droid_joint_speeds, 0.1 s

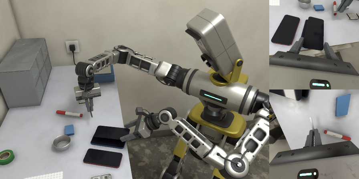R joints -36 102 45 92 -79 98 -45, 391 -473 69, 1 2 -100, 82 -57 0, 5. L joints 68 -6 -72 95 -138 63 30, 398 -253 48, 35 -73 -58, -90 -43 0, 69. Torso joints 285. Camera 936 186 741, -67 -49 -56, -59 81 0

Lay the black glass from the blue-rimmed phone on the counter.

[0.47, -0.51, 0.08, -0.12, -0.51, 0.66, -0.49, 1.00, 0.15, -0.57, -0.22, -0.46, -0.13, -0.05, 0.30, 0.46, 0.003]
